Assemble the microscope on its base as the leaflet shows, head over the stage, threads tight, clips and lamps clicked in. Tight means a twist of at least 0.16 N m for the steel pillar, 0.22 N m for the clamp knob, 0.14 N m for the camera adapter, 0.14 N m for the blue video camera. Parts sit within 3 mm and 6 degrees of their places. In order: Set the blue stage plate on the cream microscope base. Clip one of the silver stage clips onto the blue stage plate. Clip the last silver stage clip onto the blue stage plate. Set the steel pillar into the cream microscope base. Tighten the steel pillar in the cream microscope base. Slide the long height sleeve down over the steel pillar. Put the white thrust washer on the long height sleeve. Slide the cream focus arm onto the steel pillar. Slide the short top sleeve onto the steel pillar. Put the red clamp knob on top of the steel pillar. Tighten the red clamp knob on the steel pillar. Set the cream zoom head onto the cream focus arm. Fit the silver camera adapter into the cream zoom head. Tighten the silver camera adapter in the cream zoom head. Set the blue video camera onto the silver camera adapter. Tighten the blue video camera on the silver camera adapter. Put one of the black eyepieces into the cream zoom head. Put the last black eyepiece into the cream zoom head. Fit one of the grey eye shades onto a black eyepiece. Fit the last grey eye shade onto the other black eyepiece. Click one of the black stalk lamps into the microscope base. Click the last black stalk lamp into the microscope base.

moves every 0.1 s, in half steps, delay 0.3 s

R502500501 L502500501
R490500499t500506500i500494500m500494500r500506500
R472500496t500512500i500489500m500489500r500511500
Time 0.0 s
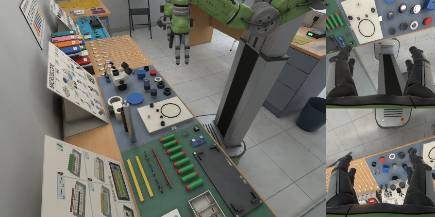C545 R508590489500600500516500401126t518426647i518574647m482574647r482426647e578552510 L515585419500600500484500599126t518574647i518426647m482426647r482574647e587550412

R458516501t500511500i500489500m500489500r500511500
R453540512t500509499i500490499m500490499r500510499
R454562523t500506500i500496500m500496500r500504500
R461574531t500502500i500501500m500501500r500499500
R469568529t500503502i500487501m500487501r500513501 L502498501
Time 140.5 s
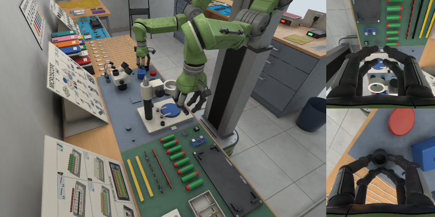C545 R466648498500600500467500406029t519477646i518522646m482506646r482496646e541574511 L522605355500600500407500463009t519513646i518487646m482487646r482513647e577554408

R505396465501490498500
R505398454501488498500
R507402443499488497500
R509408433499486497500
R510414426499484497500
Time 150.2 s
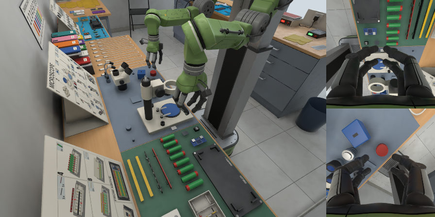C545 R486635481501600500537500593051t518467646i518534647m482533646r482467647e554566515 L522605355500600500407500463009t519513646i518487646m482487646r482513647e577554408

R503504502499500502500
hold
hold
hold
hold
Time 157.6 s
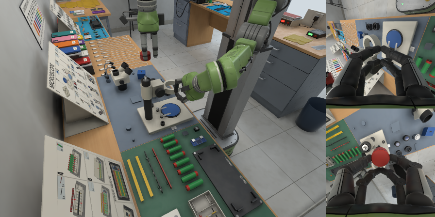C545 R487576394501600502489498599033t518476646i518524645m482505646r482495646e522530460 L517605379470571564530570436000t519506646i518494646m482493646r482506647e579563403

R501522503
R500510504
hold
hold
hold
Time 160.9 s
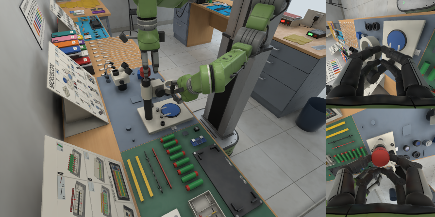C545 R487586385500600500482500598033t518476646i518524645m482505646r482495646e522533454 L514612385470571564530571436000t519506646i518493646m482493646r482506646e580568406

R500510504
R502510504
R502506504
hold
hold
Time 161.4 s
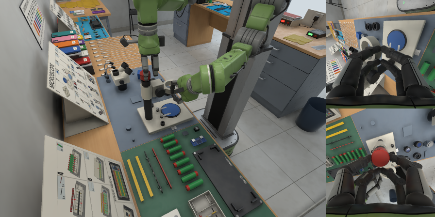C545 R487589384499600500482500598032t518476646i518524645m482505646r482495646e522535454 L514612385470571564530571436000t519506646i518493646m482493646r482506646e580568406

R502502497501548498500
R499504490501596498500
R497504486500618500500
R493504489500620500500
R489504491498620499500
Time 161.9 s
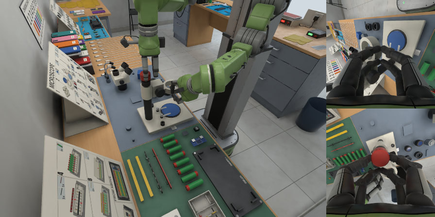C545 R487589384499600500494500600032t518476646i518524645m482505646r482495646e522535453 L514612385470571564530571436000t519506646i518493646m482493646r482506646e580568406

R485504493498620499500
R483504497500620500500
R481504500500620500500
R481504505500620500500
R483504508500620500500
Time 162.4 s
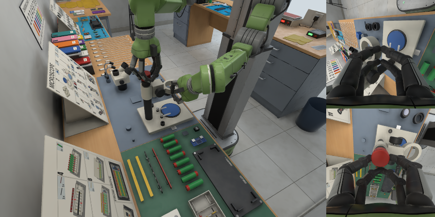C545 R485589380500600500585500552032t518476646i518524645m482505646r482495646e519534449 L514612385470571564530571436000t519506646i518493646m482493646r482506646e580568406

R483504513500620500500
R485502517500620500500
R488502519500620500500
R492504521499620502500
R497502524499620502500
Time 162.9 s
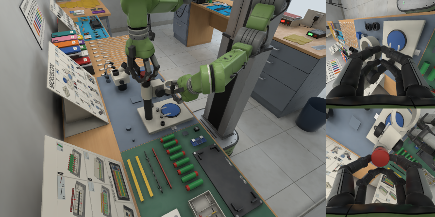C545 R480590379500600501586500448032t518476646i518524645m482505646r482495646e516533447 L514612385470571564530571436000t519506646i518493646m482493646r482506646e580568406

R500502526500620500500
R504504524500620500500
R508502521500620500500
R512502522500620500500
R513502517500612500500
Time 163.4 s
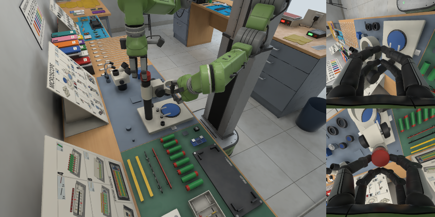C545 R478590384500600500494500400032t518476646i518524645m482505646r482495646e515538451 L514612385470571564530571436000t519506646i518493646m482493646r482506646e580568406

R510498511500570500500
R506494506500526500500
R502494504500506500500
hold
hold
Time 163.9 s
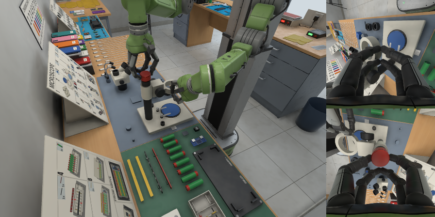C545 R480590387500600499416500447032t518476646i518524646m482505646r482495646e517544454 L514612385470571564530571436000t519506646i518493646m482493646r482506646e580568406

hold
Rt500514496i500479493m500480489r500521489 Li500504499
Rt500499500i500499500m500499500r500501500 Li500504499
Ri500501500m500501500r500499500 Li500504498
Rt500499500i500501500m500501500r500499500
Rt500499499i500501499m500501499r500499499
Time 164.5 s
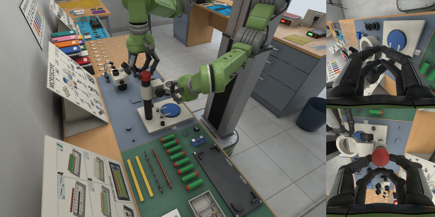C545 R480589387500600500414500449034t518475646i518525646m482505646r482495647e517544454 L514612385470571564530571436000t519506646i518493647m482493646r482506646e580568406

Rt500498499i500502499m500502499r500498499
Rt500491500i500509500m500512500r500488500
Rt500490501i500510501m500520501r500481500
Rt500494501i500507501m500521501r500479500
Rt500500501i500501500
R499498502500474500500t500503500i500498500
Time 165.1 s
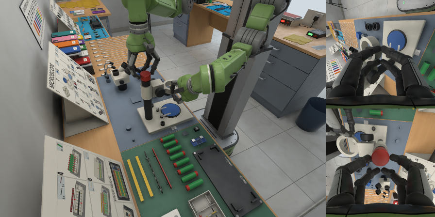C545 R480589387500600499414500449044t518470645i518530646m482510646r482490646e517544454 L514612385470571564530571436000t519507646i518494646m482493646r482506646e580568406

R493500496500430500500t500504500i500496500
R489500491500398500500t500503500i500496500
R491500488500386500500t500502500
R495498485500384500500
R500498486500386500500
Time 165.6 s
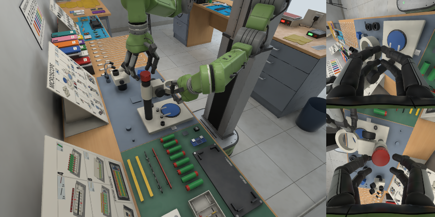C545 R480589387500600500428500430052t518466647i518534646m482531647r482469646e517542453 L514612385470571564530571436000t519507646i518494646m482493646r482506646e580568406

R504498486500386500500
R508498486498384499500
R512498489498384499500
R514498490500384500500
R516498493500386500500
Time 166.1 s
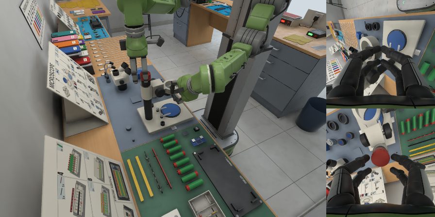C545 R478590382501600501525501403047t518468647i518532646m482531647r482469646e515536449 L514612385470571564530571436000t519507646i518494646m482493646r482506646e580568406

R517498496499386502500
R518500502500384500500
R518498504500384500500
R519496507498386499500
R519498512500386500500
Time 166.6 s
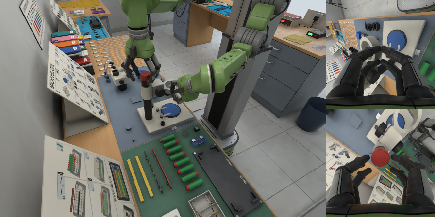C545 R482590379500600501597500474047t518468647i518532646m482531647r482469646e517533447 L514612385470571564530571436000t519507646i518494646m482493646r482506646e580568406

R517498515500384500500
R513500517500384500500
R509498520500384500500 Lt500498499i500503499
R506498520500386500500
R503498521500386500500
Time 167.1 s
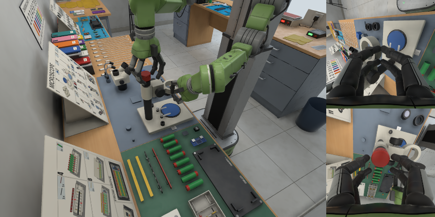C545 R486590380499600501569500572047t518468647i518532646m482531647r482469646e520534450 L514612385470571564530571436000t519507646i518494646m482493646r482506646e580568406

R499500521500384500500
R495500520500386500500
R491498518500386500500
R493498515500410500500t500505500i500495500m500495500r500505500
R497498508500454500500
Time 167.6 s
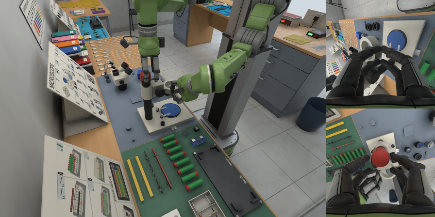C545 R487590385499600500471500596047t518468647i518532646m482531647r482469646e522535454 L514612385470571564530571436000t519507646i518493646m482493646r482506646e580568406

Rt500505500i500495500m500494500r500505500
Rt500505500i500495500m500494500r500505500
Rt500505500i500499500r500504500
Rt500506498i500491497m500492497r500507498
Rt500515495i500476492m500479492r500520493
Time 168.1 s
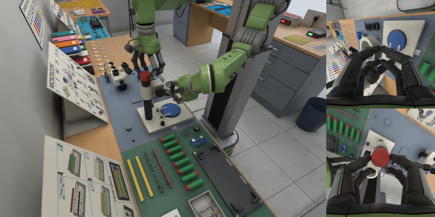C545 R485590387500600499420500561039t518473647i518527647m482527647r482473646e521534456 L514612385470571564530571436000t519507646i518493646m482493646r482506646e580568406

Rt500523490i500465485m500470485r500530486
R503498502500526500500t500521492i500469488m500480491r500521491
R508498495500574500500t500520493i500472490m500492498r500508498
R511498490500608500500t500517495i500477492m500497500r500503500
R508498486500618500500t500514496i500480494m500500501r500500501
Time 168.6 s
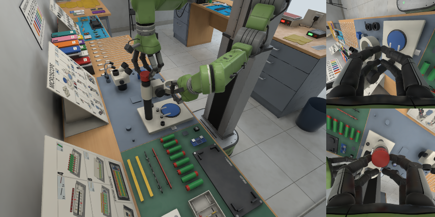C545 R486590387500600499421500561034t518475646i518525646m482505640r482493640e521534456 L514612385470571564530571436000t519507646i518493646m482493646r482506646e580568406

R505500484500620500500t500512497i500484496m500503502r500497501
R501500484500620500500t501509498i500487497m500506503r500494502
R497500486500620500500t501507499i500490498m500508503r500492503
R493500489500620500500t500506499i500492499m500508503r500492503
R490502489500620500500t500505499i500493499m500507502r500493502
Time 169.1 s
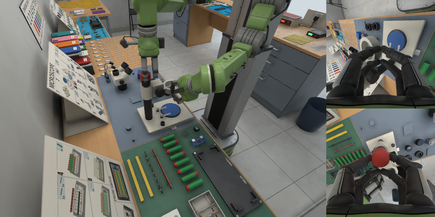C545 R487590383499600500498500600034t518475647i518525646m482507642r482492642e521535453 L514612385470571564530571436000t519507646i518493646m482493646r482506646e580568406

R486502492500622500500t500504499i500494499m500505501r500495501
R483500497499620502500
R483500501499620502500t500505499i500493498m500501500r500499500
R483500504499620502500t500507498i500490497m500497499r500503499
R483498508500620500500t500508498i500488497m500495499r500505499
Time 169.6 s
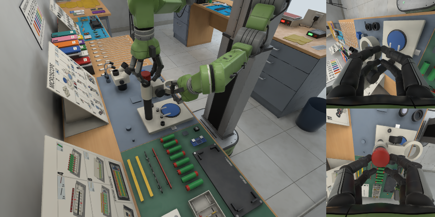C545 R485590379500600501588499547035t518475647i518526647m482517645r482482645e519534448 L514612385470571564530571436000t519507646i518493646m482493646r482506646e580568406

R484498511498620499500t500509497m500495498 Lt500497499
R486498515497620501500m500497499r500503499 Li500504499
R491498518499620502500t500507498i500490498m500500499r500501500
R495498520500622500500i500491498m500502501r500499500 Li500504498
R496498521500620500500
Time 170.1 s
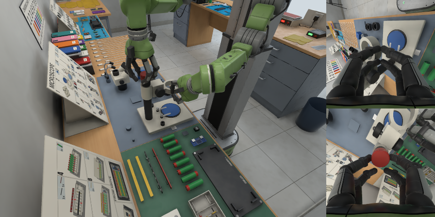C545 R480590380501600501582500442034t518475647i518525647m482514644r482484645e516533448 L514612385470571564530571436000t519507646i518493646m482493646r482506646e580568406

R501498522500620500500r500498500
R505498522500620500500t501506498
R509498520500620500500
R513498517500620500500t500503499i500495499
R515498514500620500500t499500500i500500501r500501500 Lt500498499
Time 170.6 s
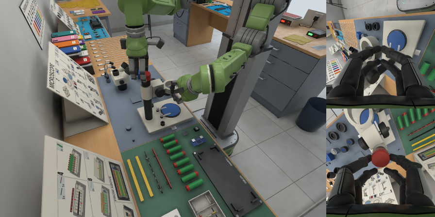C545 R478590384501600500485500401034t518475647i518526647m482515645r482484644e516539451 L514612385470571564530571436000t519506646i518494646m482493646r482506646e580568406

R514498511500594500500t499499500i500501500m500501500r500499500
R507498507500546500500t500499500i500502500m500502500
Rt500498500i500502499m500503500r500497500
R501498503500502500500t500497500i500503500m500504500r500497500
Rt500494500i500506500m500512501r500489501
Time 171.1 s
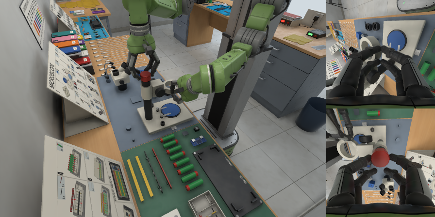C545 R481590388500600499407500462037t518474647i518527647m482515645r482484644e518545454 L514612385470571564530571436000t519507646i518494646m482493646r482506646e580568406

Rt501496500i500504500m500512502r500489502
Rt501499500i500501500m500510502r500491502
R500498504500486500500m500506501r500495501
R493498500500444500500m500503500
R489498495500404500500r500498500
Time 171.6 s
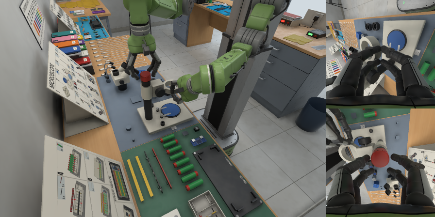C545 R481590388500600499405500468048t518468647i518532647m482526646r482474645e518545454 L514612385470571564530571436000t519507646i518494646m482493646r482506646e580568406

R487496490500386500500
R490498489500384500500
R494496487500384500500
R498498487500386500500
R502496485498386499500
